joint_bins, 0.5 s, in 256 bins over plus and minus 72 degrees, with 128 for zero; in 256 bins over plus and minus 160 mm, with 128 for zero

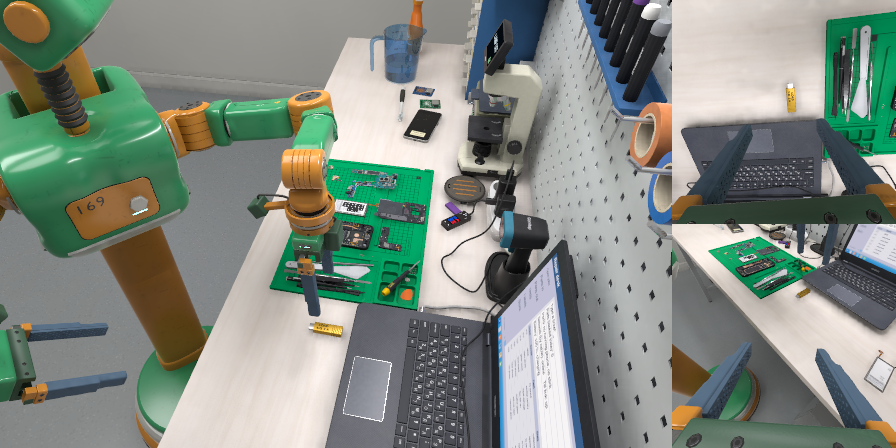R joints 55 53 -35 99 -63 86 -49, 357 -89 922, -4 80 -60, 100 2 -4, 80. L joints 106 50 -91 89 -83 98 -97, 410 230 899, 9 0 -100, -70 71 -6, 80. Torso joints 681. Camera 833 9 1514, -61 36 -70, 54 84 -3

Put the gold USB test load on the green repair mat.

128 128 128 128 128 128 129 255 128 128 129 128 128 129 128 255 91
